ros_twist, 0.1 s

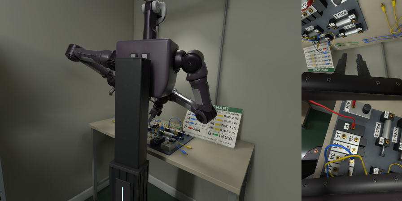R 308 87 1003, 11 47 -88, 99 6 15, 11. L 432 345 1128, 50 -49 -71, 71 71 1, 24. Base. Camera -699 -361 1339, 90 40 -16, 41 -91 4

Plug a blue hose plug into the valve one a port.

right_twist: {linear: {x: -0.019, y: 0.168, z: -0.052}, angular: {x: 0.23, y: 0.38, z: -0.22}}
right_gripper: {position: 0.000}
left_twist: {linear: {x: 0.000, y: -0.005, z: 0.001}, angular: {x: 0.00, y: 0.00, z: 0.00}}
left_gripper: {position: 0.024}
cmd_vel: {linear: {x: 0.002, y: -0.004}, angular: {z: -0.01}}
